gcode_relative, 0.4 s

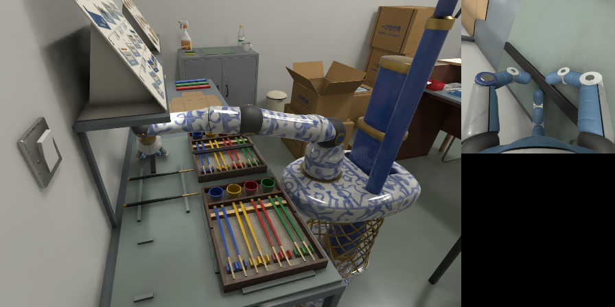R 698 -222 24, 2 -64 -77, -1 77 -64, 27, tips 0 -21 133, 19 11 133, -18 11 132. Base. Camera 608 693 569, -21 -81 -54, -97 25 0

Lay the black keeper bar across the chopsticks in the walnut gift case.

G91 G1 X0.0 Y0.2 Z-2.7 A0.0 B0.0 C0.0 S20.7
M100 (thumb) 0.0 3.9 0.0
M100 (index) -4.8 -1.9 0.6
M100 (middle) 4.0 -2.4 1.0
